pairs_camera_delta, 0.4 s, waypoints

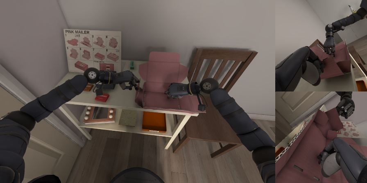R 193 35 649, -12 36 93, -97 -22 -4, 0, tips 21 44 80, 17 49 125, 6 44 74, -10 40 66, -22 38 60. L -8 -17 570, 55 49 68, -81 50 30, 0, tips 21 -44 80, 18 -45 124, 6 -43 74, -10 -40 66, -22 -39 59. Base. Head 6 47. Camera 1273, 0 -68 -73

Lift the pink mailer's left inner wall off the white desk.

R: position x=-1 y=+9 z=+11 rotation rx=-1.1 ry=+0.2 rz=-0.2 thumb thumb_x=+1 thumb_y=+0 thumb_z=+0 index index_x=-2 index_y=+14 index_z=+3 middle middle_x=+0 middle_y=+0 middle_z=+0 ring ring_x=+0 ring_y=+0 ring_z=+0 little little_x=+0 little_y=+0 little_z=+0 | L: position x=-2 y=-6 z=+11 rotation rx=-0.8 ry=+3.1 rz=+10.2 thumb thumb_x=+0 thumb_y=+0 thumb_z=+0 index index_x=-1 index_y=-4 index_z=+1 middle middle_x=+0 middle_y=+0 middle_z=+0 ring ring_x=+0 ring_y=+0 ring_z=+0 little little_x=+0 little_y=+0 little_z=+0 | base forward=+0 left=+0 turn_left=+0.0 | head pan=-0.1 tilt=+0.0
